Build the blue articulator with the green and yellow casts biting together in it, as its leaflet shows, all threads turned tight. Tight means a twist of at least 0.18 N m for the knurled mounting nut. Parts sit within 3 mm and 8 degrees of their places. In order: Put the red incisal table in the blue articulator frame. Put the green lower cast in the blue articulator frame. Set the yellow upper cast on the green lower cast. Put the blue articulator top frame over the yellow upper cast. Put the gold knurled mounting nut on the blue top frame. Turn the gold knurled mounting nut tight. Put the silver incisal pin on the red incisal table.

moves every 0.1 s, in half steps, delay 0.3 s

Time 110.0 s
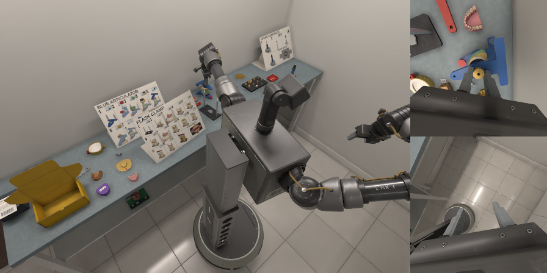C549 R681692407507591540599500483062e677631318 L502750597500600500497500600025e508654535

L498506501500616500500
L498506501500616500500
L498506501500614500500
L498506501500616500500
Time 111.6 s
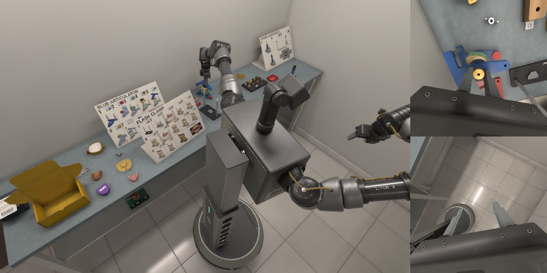C549 R681692407507591540599500483062e677631318 L502750597500600501516501401025e523651539

hold
hold
hold
hold
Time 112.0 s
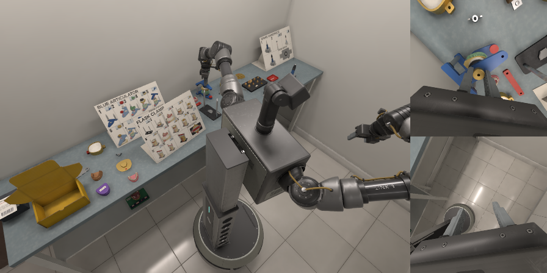C549 R681692407507591540599500483062e677631318 L502751597500600500484500401024e524653539

hold
L501504502500498500510
hold
L500502503
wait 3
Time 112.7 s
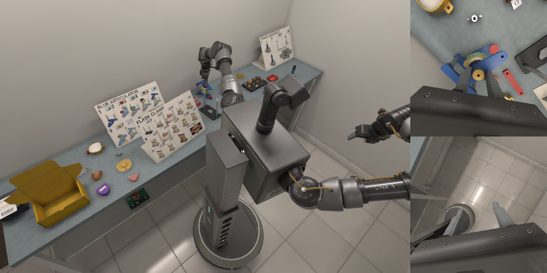C549 R681692407507591540599500483062e677631318 L502751597500600500484500401034e524654539

hold
hold
L501500502
hold
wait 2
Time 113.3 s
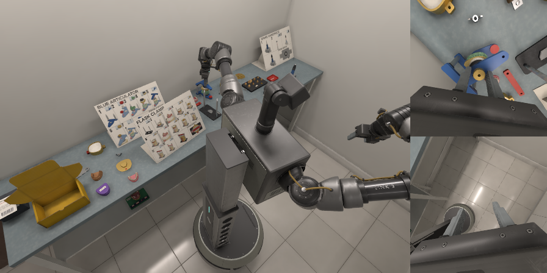C549 R681692407507591540599500483062e677631318 L502751597500600500484500401034e524654539

L500498500500486500500
L500498500500470500500
L502498499500460500500
L502498499500460500500
L502496499500460500500
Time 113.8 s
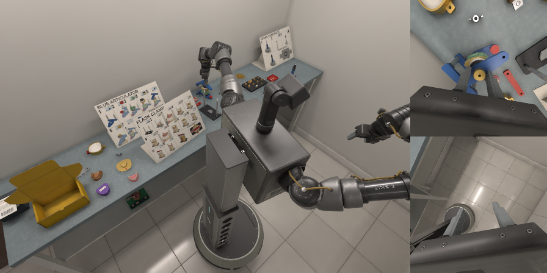C549 R681692407507591540599500483062e677631318 L502751597500600500490500401034e524653539

L500496500500460500500
L500498500500460500500
L500498500500460500500
L499498498500460500500
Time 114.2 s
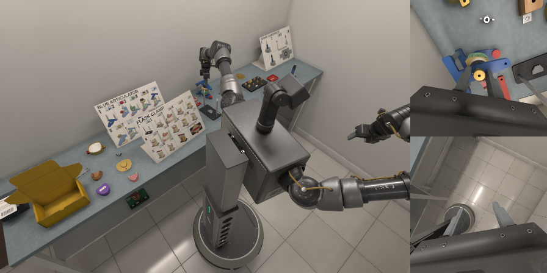C549 R681692407507591540599500483062e677631318 L502751597500600500518500402034e523651539

L500498500500460500500
L500498500500460500500
L500498500500460500500
L500498500500466500500
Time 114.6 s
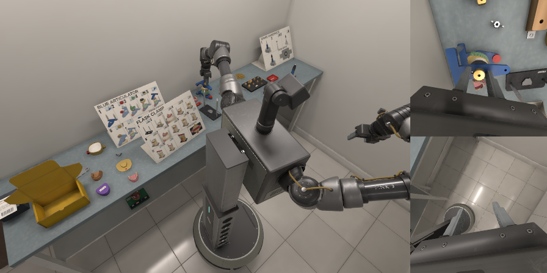C549 R681692407507591540599500483062e677631318 L502750597500600500544500410034e521650538

L500498500500474500500
L499498498501484502500
hold
L500498500
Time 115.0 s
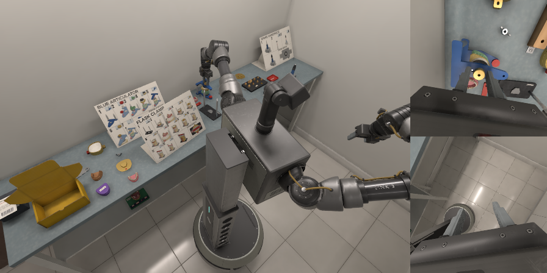C549 R681692407507591540599500483062e677631318 L502750597500600500565500424034e520649538

L500500500500500500483
L500500500
hold
hold
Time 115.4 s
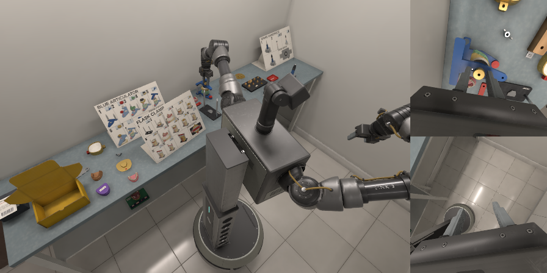C549 R681692407507591540599500483062e677631318 L502750597500600501569501427034e520649537

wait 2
L500500500500502500492
L500504500500512500500
L500508500500526500500
L498510501500546500500
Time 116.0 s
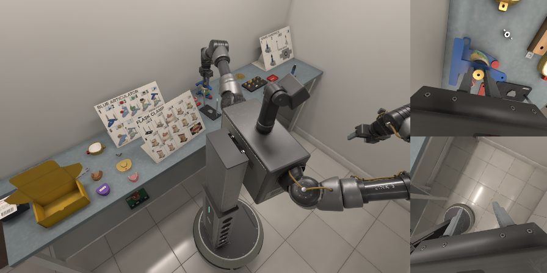C549 R681692407507591540599500483062e677631318 L502750597500600500569500427025e520649537

L498510501500560500500
L498508501500568500500
L498508501500570500500
L498506501500576500500
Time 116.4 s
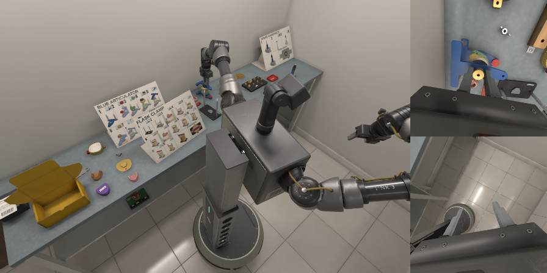C549 R681692407507591540599500483062e677631318 L502750597500600501553501415025e521650538

L497506503500578500500
L497506503500562500500
L498506504500538500500
hold
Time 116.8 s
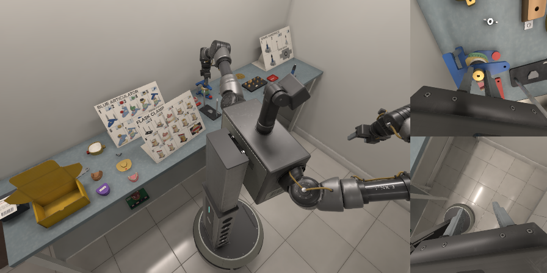C549 R681692407507591540599500483062e677631318 L502751597500600500508500400025e523652539

hold
hold
L500504503
L500502503502502499510
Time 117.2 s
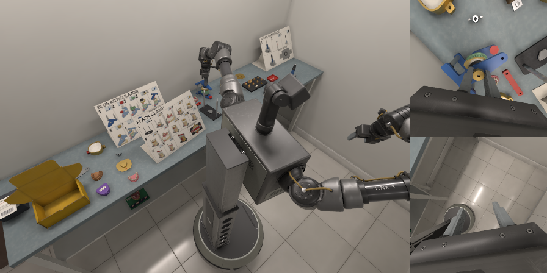C549 R681692407507591540599500483062e677631318 L502751597500600500485500401025e524653539

hold
hold
hold
hold
hold
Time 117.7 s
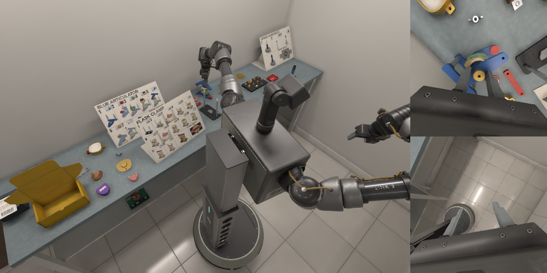C549 R681692407507591540599500483062e677631318 L502751597501600501484501401035e524653539

hold
L500492500
L500484500
L500470500
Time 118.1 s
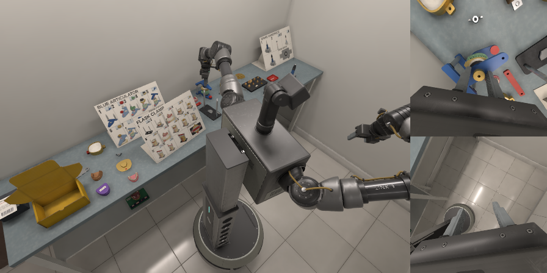C549 R681692407507591540599500483062e677631318 L502751597501600501484501401035e524653539

L503462497500498500493
L516450497499490498500
L533448493499482496500
L556446492499472493500
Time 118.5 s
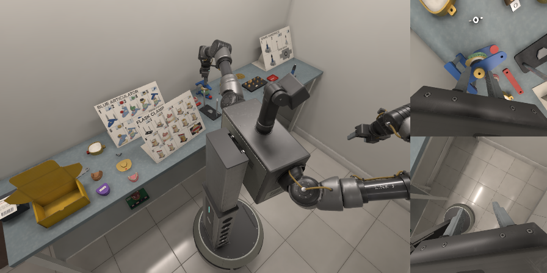C549 R681692407507591540599500483062e677631318 L502746597501600501484501401035e524649538

L570452490499466490500e531450484
L587464492499462490500e535456486
L594480491499462490500e539464488
L601496493499462490500e538470489
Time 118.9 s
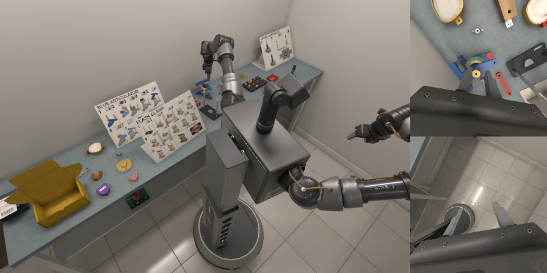C549 R681692407507591540599500483062e677631318 L511736596505600501501501400028e528640536

L603506494502462490500
L607514496502462490500
L608520495504462492500
L610526496504462492500
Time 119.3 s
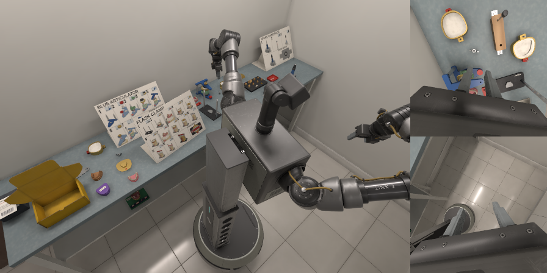C549 R681692407507591540599500483062e677631318 L531734594511599503527500404028e536633533

L607528496505464490500
L600530497505466490500
L587528497505470493500
L554526499502480496500
